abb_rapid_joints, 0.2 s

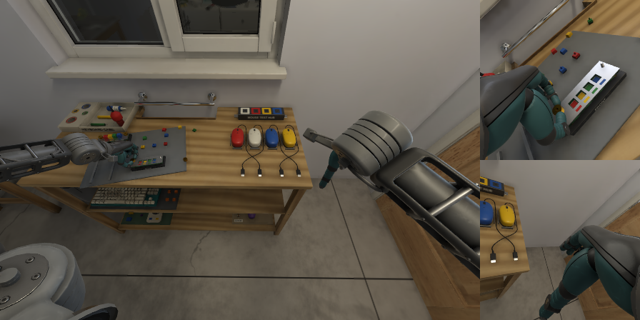R joints 96 16 -84 91 -119 87 -106, 578 40 236, 0 0 -100, 100 0 0, 96, tips 15 -12 123, 21 106 124, 4 106 125, -13 107 122. L joints 64 126 -98 114 66 -25 40, 266 675 29, 0 -1 -100, -84 -55 0, 5, tips 18 -32 107, 18 -60 108, 6 -45 62, -10 -43 56. Torso joints 389. Camera 216 49 626, 46 40 -80, 66 -76 0
T_ROB_R: MoveAbsJ [96.5,15.5,-84.2,90.5,-119.3,87.5,-105.9], vmax, fine, tool0;
T_ROB_R: g_MoveTo 96.0;
T_ROB_R: Set_thumb [14.9,-12.0,123.1];
T_ROB_R: Set_index [21.1,105.6,124.2];
T_ROB_R: Set_middle [3.9,106.3,125.3];
T_ROB_R: Set_ring [-12.5,106.7,121.6];
T_ROB_L: MoveAbsJ [64.3,126.0,-97.9,113.6,66.4,-24.6,39.9], vmax, fine, tool0;
T_ROB_L: g_MoveTo 5.1;
T_ROB_L: Set_thumb [17.6,-32.1,106.6];
T_ROB_L: Set_index [18.1,-59.7,108.1];
T_ROB_L: Set_middle [6.4,-44.8,62.5];
T_ROB_L: Set_ring [-10.0,-43.3,55.6];
Set_torso [389.0];

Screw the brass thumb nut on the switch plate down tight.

T_ROB_R: MoveAbsJ [96.5,15.6,-84.1,90.6,-119.3,87.5,-105.9], vmax, fine, tool0;
T_ROB_L: MoveAbsJ [59.4,125.5,-96.2,110.4,89.6,-18.2,11.4], vmax, fine, tool0;
T_ROB_L: g_MoveTo 0.0;
T_ROB_L: Set_thumb [17.6,-36.6,104.1];
T_ROB_L: Set_index [19.1,-53.3,104.9];
T_ROB_L: Set_middle [6.5,-44.8,62.4];
T_ROB_L: Set_ring [-10.0,-43.4,55.6];
